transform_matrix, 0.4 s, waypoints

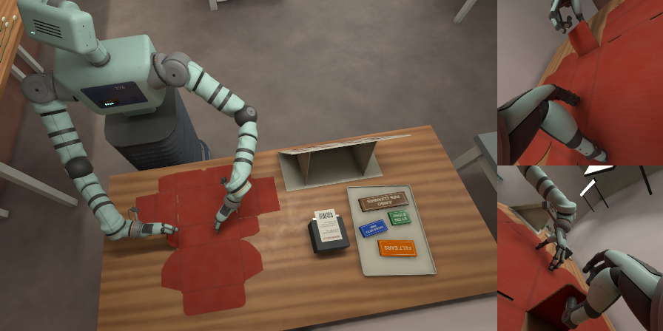R 576 122 72, 14 60 -79, 19 77 61, 32, tips 12 9 91, 13 70 92, 5 37 62. L 544 311 14, 2 0 -100, -70 72 -2, 81, tips 12 10 103, 18 -89 104, 3 -89 106. Base. Camera 821 407 1053, -43 3 -90, 16 99 -4
right matrix: -0.971 0.190 0.144 0.576 0.239 0.766 0.597 0.122 0.004 0.614 -0.789 0.072; gripper: 0.032; thumb: 0.012 0.009 0.091; index: 0.013 0.070 0.092; middle: 0.005 0.037 0.062
left matrix: -0.716 -0.698 0.020 0.544 -0.698 0.716 -0.004 0.311 -0.012 -0.017 -1.000 0.014; gripper: 0.081; thumb: 0.012 0.010 0.103; index: 0.018 -0.089 0.104; middle: 0.003 -0.089 0.106
base: 0.000 0.000 0.000

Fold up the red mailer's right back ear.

right matrix: -0.900 0.388 0.200 0.583 0.436 0.797 0.418 0.171 0.003 0.464 -0.886 0.047; gripper: 0.031; thumb: 0.013 0.008 0.091; index: 0.012 0.070 0.092; middle: 0.005 0.037 0.063
left matrix: -0.714 -0.700 -0.010 0.544 -0.700 0.714 0.016 0.311 -0.004 0.019 -1.000 0.004; thumb: 0.013 0.010 0.103; middle: 0.001 -0.092 0.107
